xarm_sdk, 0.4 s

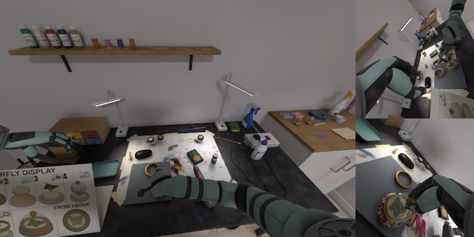R 430 -37 96, 3 2 -100, 99 -12 3, 10, tips 13 26 105, 18 49 106, 3 50 105. L 439 241 384, 7 -16 -98, -42 89 -17, 30, tips 13 -18 105, 18 -61 105, 4 -60 105. Base. Camera 107 -24 710, 76 -24 -61, -29 -96 2
right.set_servo_cartesian([430.2, -36.6, 95.6, 178.4, -1.6, 83.2])
right.set_gripper_position(108)
right.move_thumb(12.5, 26.3, 104.6)
right.move_index(17.6, 48.5, 106.0)
right.move_middle(3.4, 49.6, 105.1)
left.set_servo_cartesian([439.4, 240.8, 383.5, -170.0, -0.2, -155.0])
left.set_gripper_position(318)
left.move_thumb(12.8, -17.9, 104.7)
left.move_index(18.1, -60.7, 105.4)
left.move_middle(3.5, -60.5, 105.5)
base.move(0.0, 0.0, 0.0)

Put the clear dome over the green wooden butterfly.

right.set_servo_cartesian([429.0, -37.1, 93.4, 176.1, -3.4, 83.3])
right.set_gripper_position(0)
right.move_thumb(14.5, 37.5, 101.4)
right.move_index(17.0, 39.8, 102.9)
right.move_middle(3.6, 46.7, 103.9)
left.set_servo_cartesian([439.5, 241.1, 383.4, -170.0, -0.2, -155.0])
left.set_gripper_position(315)
left.move_thumb(13.2, -18.4, 104.4)
left.move_index(17.6, -61.1, 105.3)
left.move_middle(3.6, -60.4, 105.5)
base.move(0.1, -0.1, 0.0)
